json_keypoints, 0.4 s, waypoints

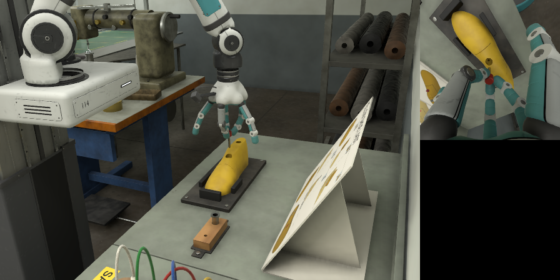R 415 239 149, -1 0 -100, 11 99 0, 11, tips 0 -14 147, 89 -29 145, 7 10 147, -8 11 146, -88 -29 145. Camera 729 -790 568, -31 87 -38, 94 33 -4
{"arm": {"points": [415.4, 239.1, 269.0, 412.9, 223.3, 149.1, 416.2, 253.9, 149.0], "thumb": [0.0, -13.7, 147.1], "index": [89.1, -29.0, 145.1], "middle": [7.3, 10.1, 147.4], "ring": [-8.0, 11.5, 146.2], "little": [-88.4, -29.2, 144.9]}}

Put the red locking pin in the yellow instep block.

{"arm": {"points": [413.8, 235.6, 242.2, 412.8, 225.5, 122.2, 414.7, 245.4, 122.2], "thumb": [0.0, -3.4, 141.7], "index": [88.8, -28.9, 145.2], "middle": [2.2, 0.9, 142.1], "ring": [-3.8, 4.4, 142.1], "little": [-88.5, -29.4, 144.7]}}
